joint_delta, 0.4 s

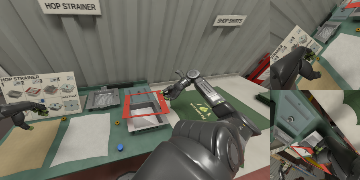R joints -42 56 61 93 120 -99 98, 260 -486 174, 41 91 0, 2 -1 -100, 0, tips 15 41 123, 20 54 126, 5 52 125, -12 49 120, -27 51 108. L joints 75 36 -59 94 76 -75 2, 529 103 192, 0 0 -100, -65 76 0, 53, tips 15 -13 124, 21 -81 125, 4 -81 125, -12 -82 122, -27 -84 109. Torso joints 325. Base. Head -43 39. Camera 62 -61 567, 55 -53 -64, -69 -73 1

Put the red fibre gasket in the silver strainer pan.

R538555420435503475372500t505531483i499479489m500490495r500499499l500500500 L500500500500500500500501t500500500i500500500m500500500r500500500l500500500 B500500500 E500500
